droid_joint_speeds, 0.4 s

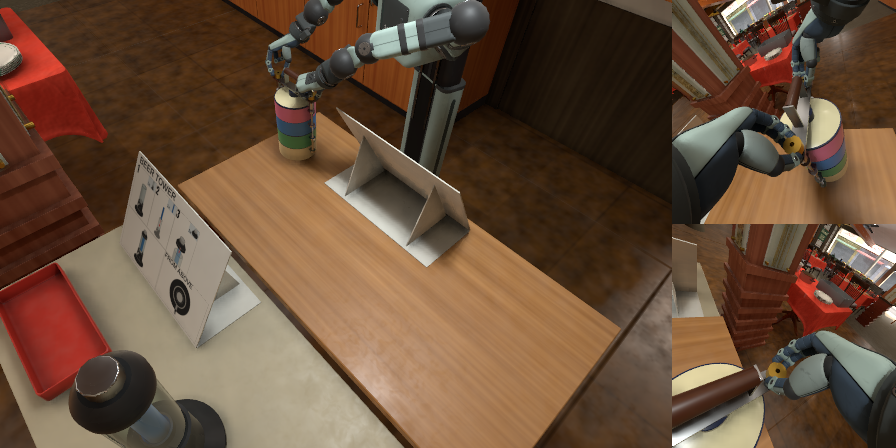R joints 137 -3 57 105 67 0 61, 521 -11 252, 26 28 -93, 74 -67 1, 18, tips 13 23 105, 20 53 106, 5 53 106, -8 36 47. L joints 142 45 32 112 14 -24 -43, 482 135 250, -21 -32 -92, -80 60 -2, 16, tips 13 -23 104, 20 -54 105, 5 -51 105, -9 -36 47. Torso joints 699. Base. Camera 929 1106 979, -31 -55 -77, -89 46 2

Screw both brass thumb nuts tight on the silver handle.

[0.00, 0.00, 0.00, 0.00, 0.00, 0.00, 0.00, 0.74, 0.000, -0.018, 0.003, 0.001, 0.012, 0.001, 0.001, 0.013, 0.003, 0.000, 0.000, 0.000, -0.01, -0.02, 0.01, -0.03, -0.01, -0.04, -0.01, 0.76, 0.000, 0.016, 0.003, 0.000, -0.010, 0.002, 0.000, -0.010, 0.003, 0.000, 0.000, 0.000, 0.000, 0.000, 0.000, 0.000]
